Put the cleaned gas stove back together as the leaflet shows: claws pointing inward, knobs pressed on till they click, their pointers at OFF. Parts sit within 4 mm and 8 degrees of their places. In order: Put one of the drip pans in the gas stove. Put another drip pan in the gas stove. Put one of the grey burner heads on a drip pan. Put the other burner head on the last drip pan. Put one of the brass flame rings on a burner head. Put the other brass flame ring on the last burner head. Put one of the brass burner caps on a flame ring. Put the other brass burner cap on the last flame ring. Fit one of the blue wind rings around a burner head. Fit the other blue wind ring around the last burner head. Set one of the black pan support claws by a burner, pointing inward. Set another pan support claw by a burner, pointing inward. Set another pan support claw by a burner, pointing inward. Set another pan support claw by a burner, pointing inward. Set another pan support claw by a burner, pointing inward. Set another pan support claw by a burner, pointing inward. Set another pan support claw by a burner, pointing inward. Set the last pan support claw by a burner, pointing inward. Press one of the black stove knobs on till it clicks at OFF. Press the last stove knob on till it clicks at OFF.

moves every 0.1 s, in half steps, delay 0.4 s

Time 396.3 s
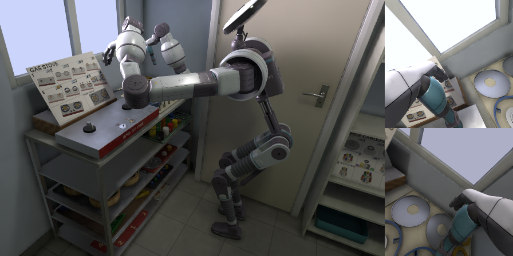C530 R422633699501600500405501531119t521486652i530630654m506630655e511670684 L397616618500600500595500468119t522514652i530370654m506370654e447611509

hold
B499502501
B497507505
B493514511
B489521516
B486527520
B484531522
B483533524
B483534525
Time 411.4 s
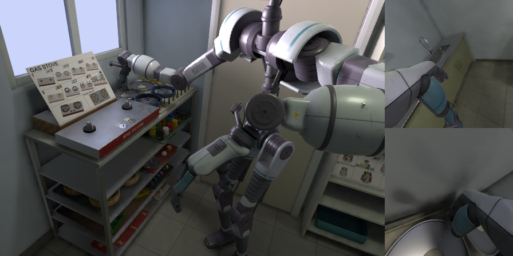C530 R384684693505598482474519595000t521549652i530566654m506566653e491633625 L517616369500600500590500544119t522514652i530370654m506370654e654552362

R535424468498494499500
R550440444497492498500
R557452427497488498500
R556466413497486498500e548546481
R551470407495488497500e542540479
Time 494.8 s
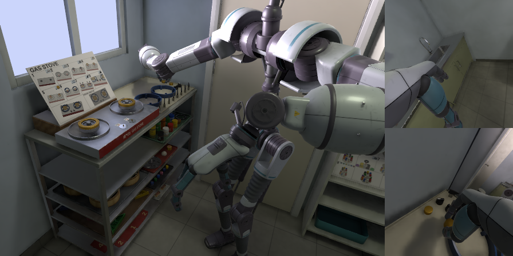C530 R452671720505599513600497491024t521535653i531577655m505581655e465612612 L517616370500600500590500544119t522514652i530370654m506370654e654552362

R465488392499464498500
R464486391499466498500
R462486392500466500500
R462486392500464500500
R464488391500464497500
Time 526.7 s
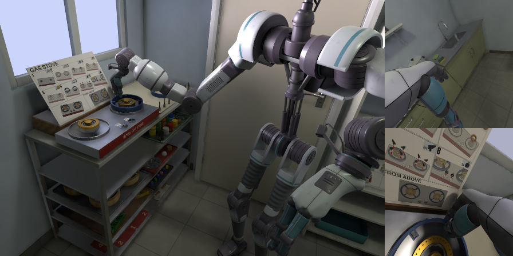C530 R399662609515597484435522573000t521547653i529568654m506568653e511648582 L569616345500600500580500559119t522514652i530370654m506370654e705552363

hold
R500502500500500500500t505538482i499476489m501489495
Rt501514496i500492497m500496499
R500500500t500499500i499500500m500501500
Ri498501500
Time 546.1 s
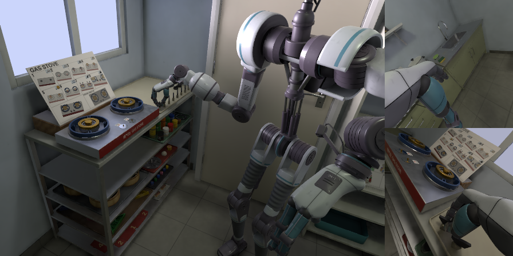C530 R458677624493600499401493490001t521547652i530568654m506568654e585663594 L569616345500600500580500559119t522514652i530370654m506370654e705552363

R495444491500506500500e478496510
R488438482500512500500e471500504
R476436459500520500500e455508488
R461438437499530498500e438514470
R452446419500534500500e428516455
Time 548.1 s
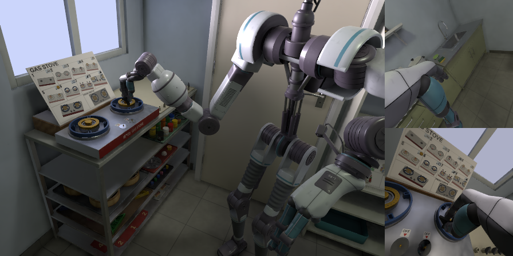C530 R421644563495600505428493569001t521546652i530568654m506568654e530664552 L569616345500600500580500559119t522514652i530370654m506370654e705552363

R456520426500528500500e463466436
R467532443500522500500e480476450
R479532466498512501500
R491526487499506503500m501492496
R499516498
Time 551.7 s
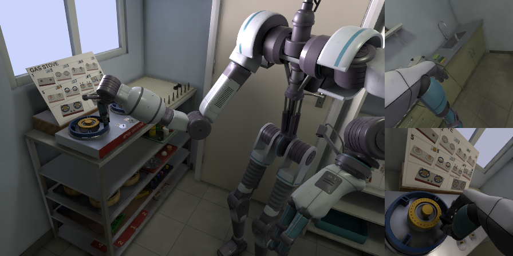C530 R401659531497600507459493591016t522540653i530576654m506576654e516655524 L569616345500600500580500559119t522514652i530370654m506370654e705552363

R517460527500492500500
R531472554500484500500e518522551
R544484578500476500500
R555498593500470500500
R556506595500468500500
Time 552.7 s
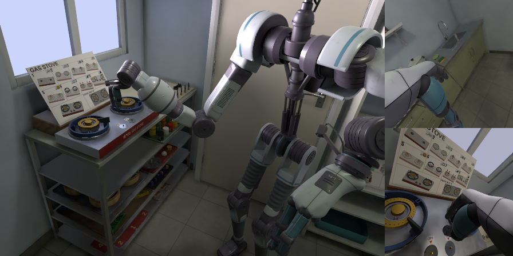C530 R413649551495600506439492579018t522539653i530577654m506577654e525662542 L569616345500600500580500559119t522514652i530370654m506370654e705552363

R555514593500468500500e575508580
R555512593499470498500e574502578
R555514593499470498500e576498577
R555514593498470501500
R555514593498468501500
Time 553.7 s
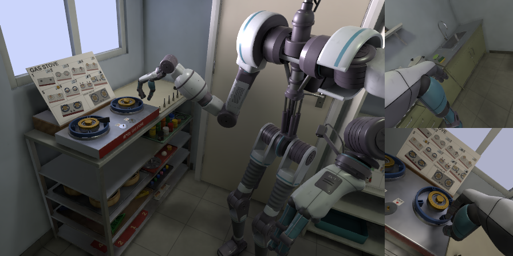C530 R441655598493600503407493535018t522539653i530577654m506577654e564667585 L569616345500600500580500559119t522514652i530370654m506370654e705552363

R550522589500472500500e552472547
R542528575500476500500e542476536
R533532557499482498500
R521528534499490498500
R510524515500496500500
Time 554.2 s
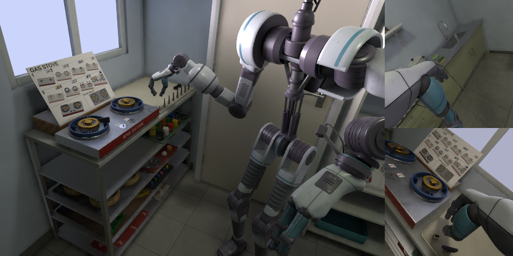C530 R457659625493600501400493504018t522539653i530577654m506577654e582660602 L569616345500600500580500559119t522514652i530370654m506370654e705552363

R503516505
R501508502
hold
R500502500
hold
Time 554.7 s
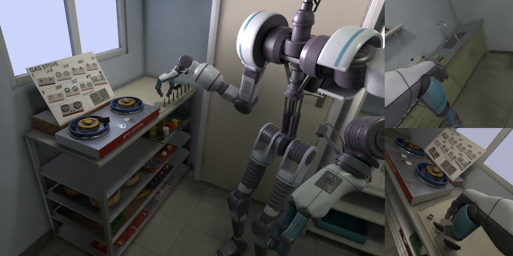C530 R464666638494600499401494490018t522539653i530577654m506577654e590656608 L569616345500600500580500559119t522514652i530370654m506370654e705552363

hold
hold
R498514496500498500500
R497530495
R498536496
R497532499t500502500i500499500m500498500
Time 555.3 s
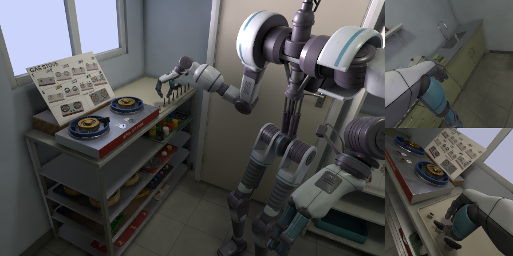C530 R464668639493600499401493490018t522539653i530577654m506577654e590656608 L569616345500600500580500559119t522514652i530370654m506370654e705552363

R500528500t500505500i500496500m500495500
R500522500
R500512500t500504500i500495500m500495500
Rt500504500i500495500m500495500
Rt500504500i500495500m500495500
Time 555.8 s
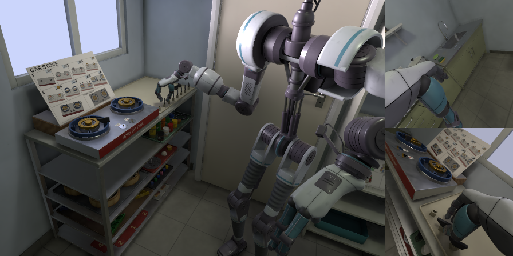C530 R464675638494600499401494489017t522539653i530577654m506576654e591657606 L569616345500600500580500559119t522514652i530370654m506370654e705552363

Rt499504500i500495500m500495500
Rt499499500i500495500m500500499
Rt500508497i499496498m500498498
Rt502516494i499492496m500496497
Rt503523492i499489495m500493497
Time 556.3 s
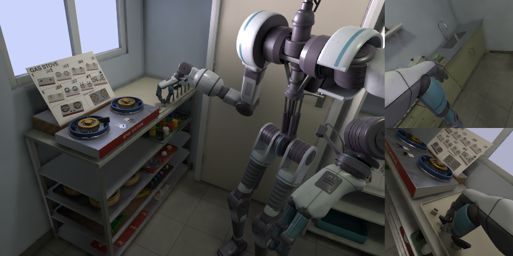C530 R464677638493600499401493489004t522545654i530570655m506569655e592657605 L569616345500600500580500559119t522514652i530370654m506370654e705552363

Ri500488495
Rt502520493
R500498500m501493497
R500490500
R500480500
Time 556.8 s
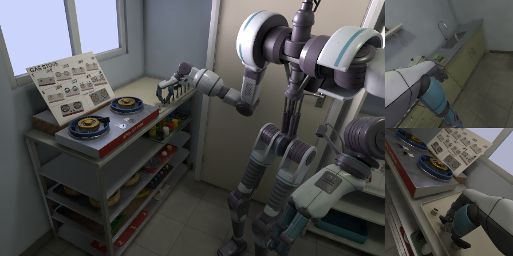C530 R464677638494600499401493489001t522547653i529568654m505568654e592657605 L569616345500600500580500559119t522514652i530370654m506370654e705552363

R500466500e490498507
R499454498
R493442490
R482436480500498500500
R463434461500496500500
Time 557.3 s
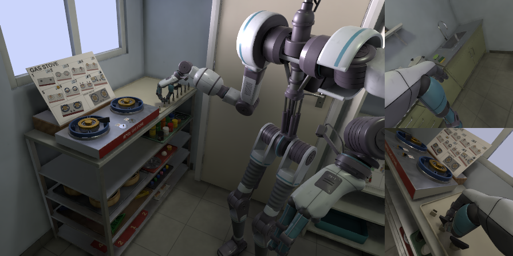C530 R464674638494600499401494489001t522547653i530568654m506569654e592657605 L569616345500600500580500559119t522514652i530370654m506370654e705552363

R445438441499494498500
R431448426499492498500e425496513
R428460421500494500500e422498503
R426470417500494500500e422498499
R426476417500492500500e422496499
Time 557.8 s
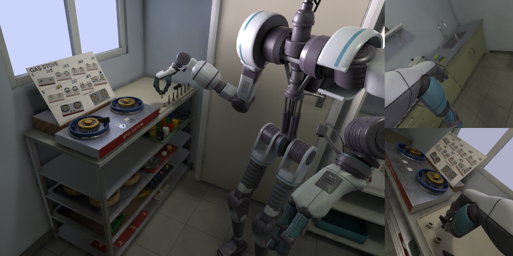C530 R460660634493600499401493487001t522547653i530568654m506569654e586655610 L569616345500600500580500559119t522514652i530370654m506370654e705552363

R423478416498492501500e422496494
R423482416498494501500e422494490
R423484416501494502500e421492488
R425484415501494502500e420490486
R425482415498494501500e419488484
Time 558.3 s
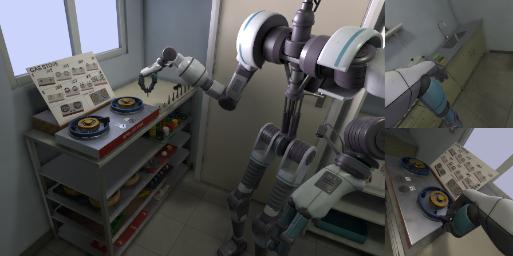C530 R439650611494600499402494480001t522547653i530568654m506569654e565654612 L569616345500600500580500559119t522514652i530370654m506370654e705552363

R423480416498492501500e419486480
R423482416499492503500
R423484416499494503500
R423484416498494501500
R425484415498492501500
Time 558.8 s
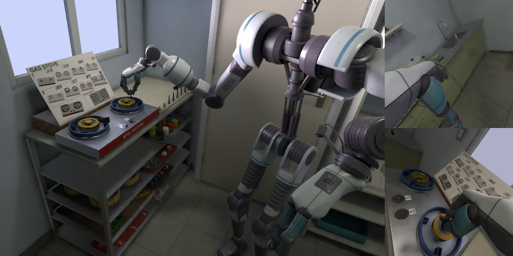C530 R419645588495600499403495475001t522547653i530568654m506569654e544651609 L569616345500600500580500559119t522514652i530370654m506370654e705552363

R425486415499492503500
R423490416499494503500e424480452
R422498415499494503500e429482445
R425508415499494503500e436482444
R436524428499494503500e453488450
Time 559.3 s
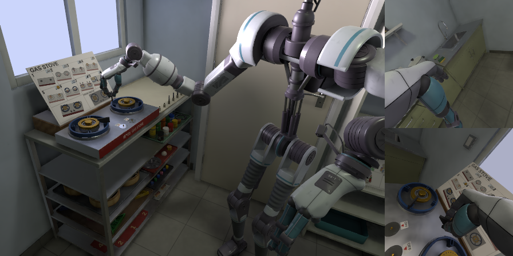C530 R398641566495600498405495469001t522547653i530568654m506569654e521645603 L569616345500600500580500559119t522514652i530370654m506370654e705552363

R452538444498496501500
R471540468
R488532486499498503500
R498520496
R502510499
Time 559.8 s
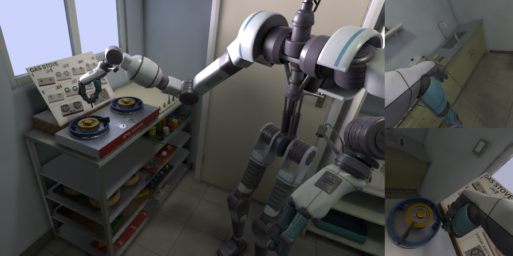C530 R380644545495600499407495464001t522547653i530568654m506569654e503639590 L569616345500600500580500559119t522514652i530370654m506370654e705552363

R500504500
hold
hold
hold
hold
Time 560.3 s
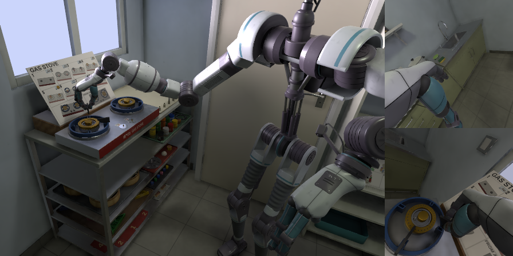C530 R377650542494600498407494463001t522547653i530568654m506569654e502640586 L569616345500600500580500559119t522514652i530370654m506370654e705552363

R502510499499500503500
R503520496497498504500
R503524496
R499518498
R500514500t503519493i499487495
R500510500
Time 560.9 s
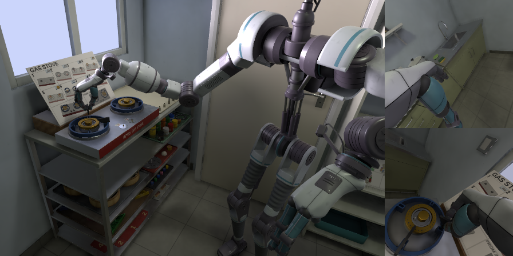C530 R377651542493600498407493463001t522547653i530568654m506569654e503641586 L569616345500600500580500559119t522514652i530370654m506370654e705552363

R500506500
hold
hold
hold
R500508500
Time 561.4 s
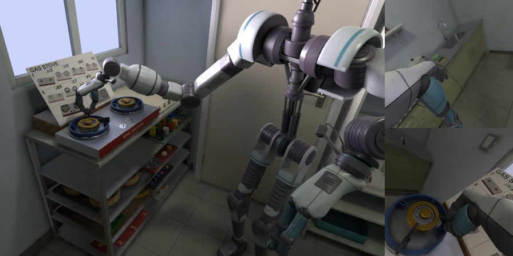C530 R377655542492600497408492462001t522547653i530568654m506568654e505643586 L569616345500600500580500559119t522514652i530370654m506370654e705552363

R499516498
R497520499
R497514499
R497508499
Rt502515495i500490496m500495498
R500500500t501505499i500497499m500498500
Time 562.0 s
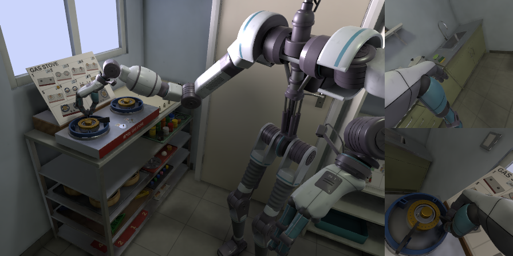C530 R377658542492600497408492462001t522547653i530568654m506568654e506643586 L569616345500600500580500559119t522514652i530370654m506370654e705552363

Rt500499500i500501500m500501500
hold
Ri500501500
Rt500500499m500501500
Rt500498500i500503500m500503500
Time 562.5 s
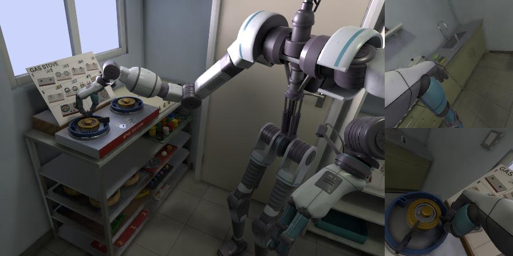C530 R377659542492600497408492462003t522546653i530569654m506569655e506644585 L569616345500600500580500559119t522514652i530370654m506370654e705552363

Rt500494500i500506500m500507500
hold
Rt500497500
R500496500
R500486500
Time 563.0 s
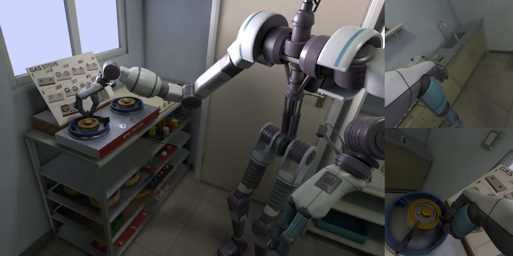C530 R377659542492600497408492462008t522543653i530572655m506572654e506644585 L569616345500600500580500559119t522514652i530370654m506370654e705552363

R500472500
R500460500
R509456509t500499500i500501500m500501500
R522456524500502500500
R542466548500504500500
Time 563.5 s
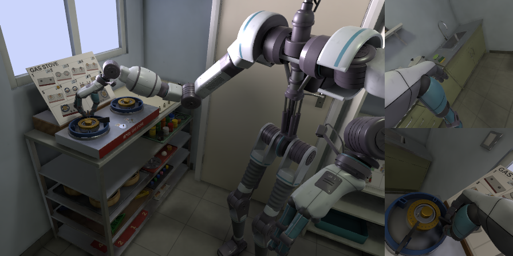C530 R377658542492600497408492462017t522539653i530576655m506577654e506643586 L569616345500600500580500559119t522514652i530370654m506370654e705552363

R557480569500506500500e548514542
R570498583499506498500e564522547
R573508586499506498500e571522548
R574512587501506497500e575520546
R571512587502506499500
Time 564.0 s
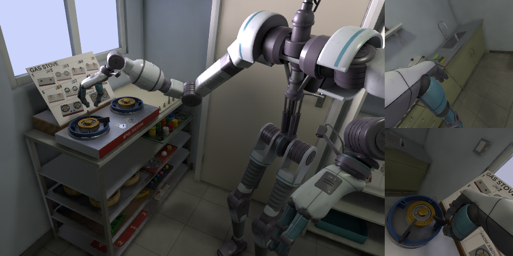C530 R383647549492600497407491464019t522538653i530577655m506578654e507642591 L569616345500600500580500559119t522514652i530370654m506370654e705552363

R571514587501506497500
R573516586501506497500
R574512587501506497500
R574514587501506497500
R572514588501506497500e577512520
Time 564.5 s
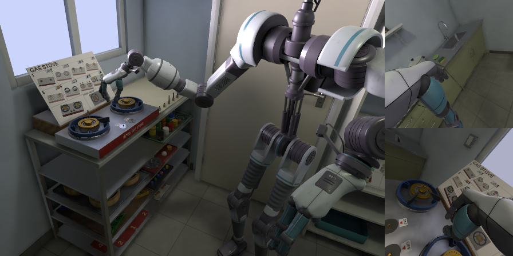C530 R402649571491600497405491469019t522538653i530577655m506578654e526648602 L569616345500600500580500559119t522514652i530370654m506370654e705552363

R573516586501506497500
R573514586501506497500
R573514586501506497500
R573512586499508498500
R571512587500508500500
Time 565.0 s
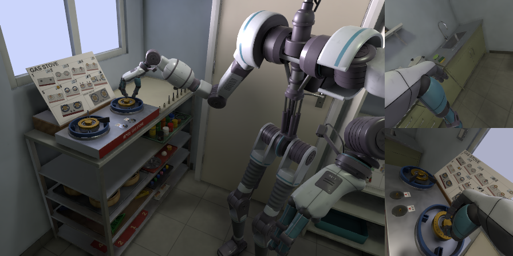C530 R421652594492600498404492474019t522538653i530577655m506578654e547651611 L569616345500600500580500559119t522514652i530370654m506370654e705552363

R571512587502506499500e568500509
R571512587501506497500e566498508
R573514586501506497500e563496507
R573514586501506497500
R570516585501506497500
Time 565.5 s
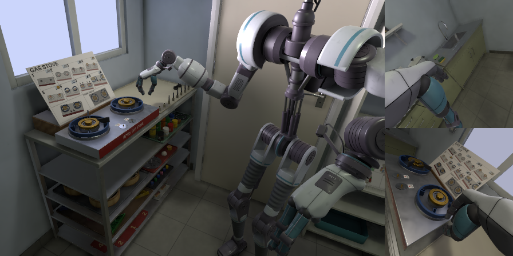C530 R440655617492600498402492481019t522538653i530577655m506578654e568652615 L569616345500600500580500559119t522514652i530370654m506370654e705552363

R570518585500506500500
R564524577500506500500
R555534564501506497500
R537534544e527502490
R520532525502502499500e514506488
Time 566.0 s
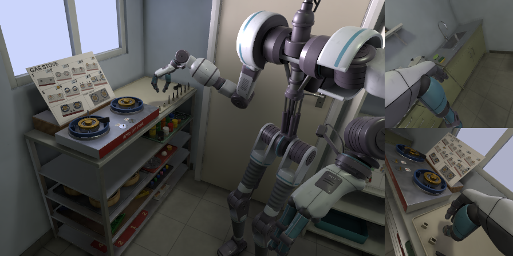C530 R460659640493600499401493486019t522538653i530577655m506578654e585651616 L569616345500600500580500559119t522514652i530370654m506370654e705552363

R505520509
R501512502
hold
R501504502
R501502502
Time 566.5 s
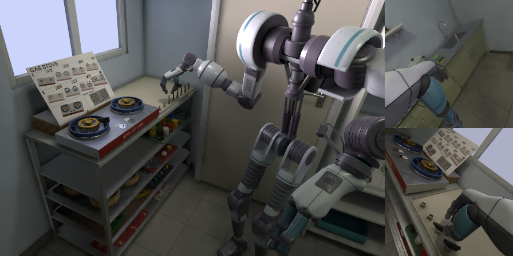C530 R470667652493600499401493489019t522538653i530577655m506578654e595651615 L569616345500600500580500559119t522514652i530370654m506370654e705552363

hold
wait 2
R498514496
R499528494
R500536496
R499532498t500501500i500498500m500498500
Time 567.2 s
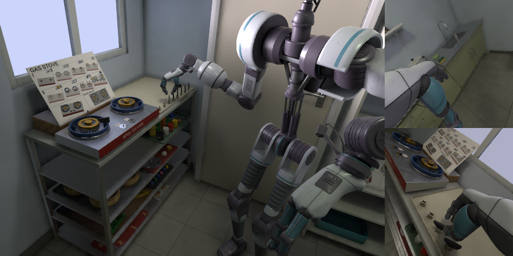C530 R470668653493600499401493489019t522538653i530577655m506578654e595651614 L569616345500600500580500559119t522514652i530370654m506370654e705552363

R498526501t500504500i500495500m500495500
R500520500i500495500
R500512500t500504500i500494500m500495500
Rt500504500i500494500m500495500
Ri500494500m500495500
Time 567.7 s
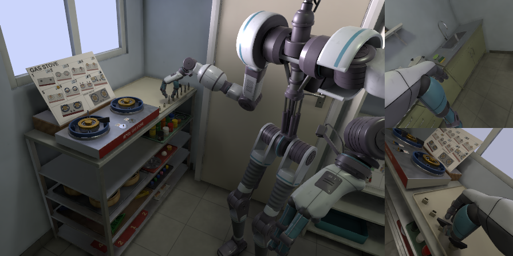C530 R470674652494600499401494489018t522538653i530577655m506577654e596652612 L569616345500600500580500559119t522514652i530370654m506370654e705552363

R500500500500502500500t500504500i500494500m500495500
Rt499500500i500498499m500499500
Rt500508497i499494497m500498498
Rt501516494i499490495m500496497
Rt502521492i499486494m500494497
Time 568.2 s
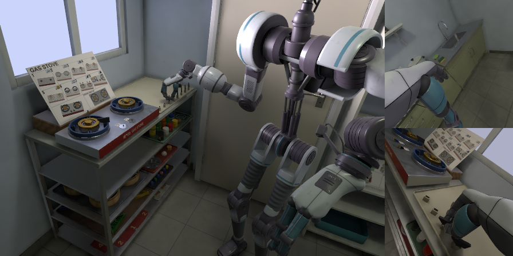C530 R470677652493600499401493489005t522544653i530569655m506569655e596653611 L569616345500600500580500559119t522514652i530370654m506370654e705552363

hold
Rm501494497
R500496500
R500488500
R500480500
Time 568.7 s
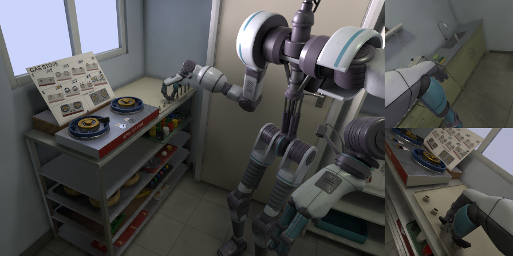C530 R470677652494600499401493490001t521546652i530567654m505568654e596653611 L569616345500600500580500559119t522514652i530370654m506370654e705552363

R500468500
R499456498
R491450487500506500500e487498505
R482450475500514500500e478508493
R473456462500526500500
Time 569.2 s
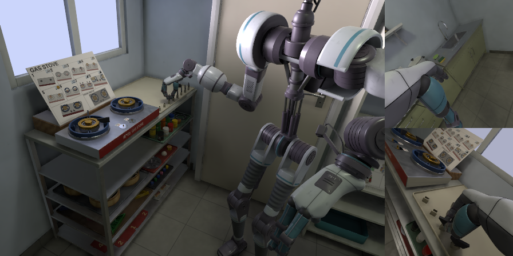C530 R470675652493600499401493490001t521546652i530567654m506568654e596653612 L569616345500600500580500559119t522514652i530370654m506370654e705552363

R469466455500534500500
R464470449500538500500
R464474449500538500500
R461478448500538500500
R461480448500538500500
